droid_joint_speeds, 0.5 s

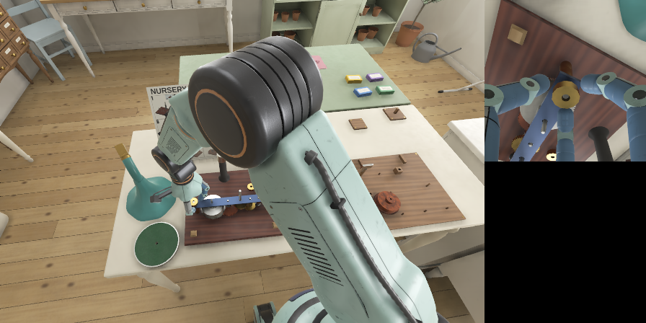R joints -38 39 103 -6 34 47, 386 311 93, 0 0 -100, 100 -8 0, 36, tips 0 -26 147, 22 13 147, -22 13 146. Torso joints 304. Base. Head -8 54. Camera 43 200 759, 58 -8 -81, -14 -99 0

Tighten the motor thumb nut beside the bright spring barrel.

[0.00, 0.00, 0.00, 0.01, 0.00, -2.24, 0.74, 0.000, 0.000, 0.000, 0.000, 0.000, 0.000, 0.000, 0.000, 0.000, 0.000, 0.000, 0.000, 0.000, 0.00, 0.00]
